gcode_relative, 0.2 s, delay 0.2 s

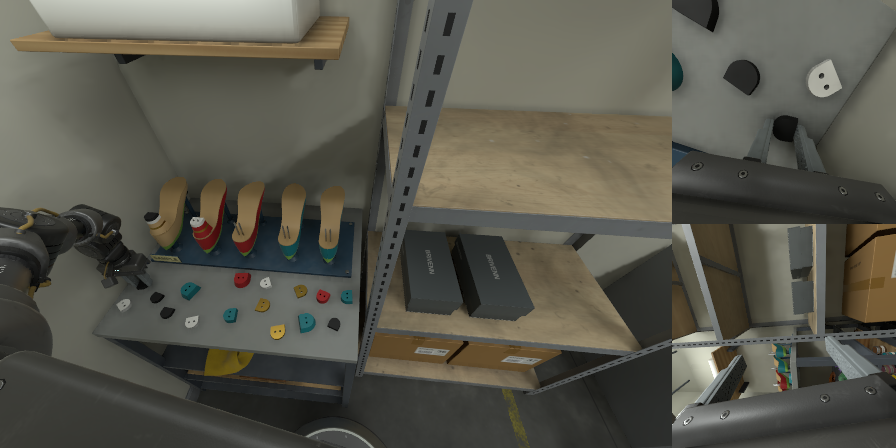R 75 -215 -26, 99 9 10, 11 -11 -99, 110. L 401 728 16, 0 0 -100, -34 94 0, 30. Base. Camera 127 18 747, 67 16 -73, 23 -97 0

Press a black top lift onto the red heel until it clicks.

T2 G91 G1 X0.4 Y-0.6 Z50.3 A-0.4 B-0.2 C-9.1 S27.8
